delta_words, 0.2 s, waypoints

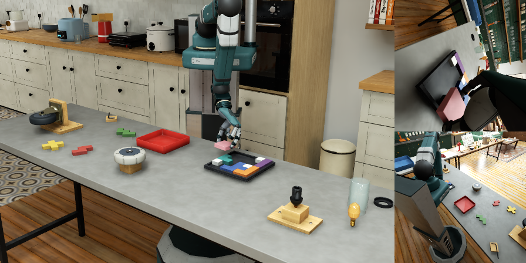R 110 640 1708, -34 88 -33, 70 0 -72, 36, tips 16 11 125, 16 79 125, 6 45 63. Base. Camera 1561, 0 33 95, 100 1 0

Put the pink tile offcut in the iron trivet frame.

R right 40 down 13 away 1 tipaway 1 ccw 6 close 15t501519498i502481497m500500500 B500500501
